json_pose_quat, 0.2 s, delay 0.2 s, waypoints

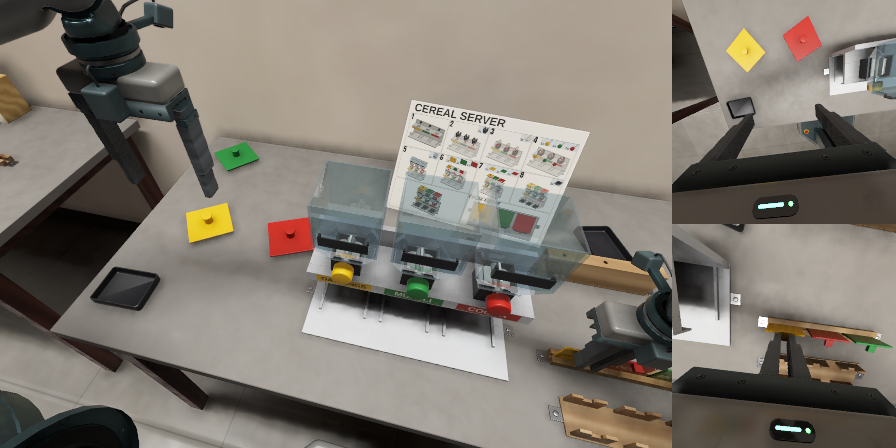R 429 -359 57, 6 0 -100, 0 -100 0, 12. L 433 349 318, 0 0 -100, 1 -100 0, 114. Base. Camera 130 19 638, 64 16 -75, 24 -97 0
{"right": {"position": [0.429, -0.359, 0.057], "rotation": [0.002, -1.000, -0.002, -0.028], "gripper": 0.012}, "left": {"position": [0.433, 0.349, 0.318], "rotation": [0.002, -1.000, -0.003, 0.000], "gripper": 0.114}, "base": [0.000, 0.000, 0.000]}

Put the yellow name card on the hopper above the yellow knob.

{"right": {"position": [0.429, -0.359, 0.116], "rotation": [0.001, -1.000, -0.006, -0.024], "gripper": 0.000}, "left": {"position": [0.432, 0.349, 0.317]}, "base": [0.000, 0.000, -0.001]}
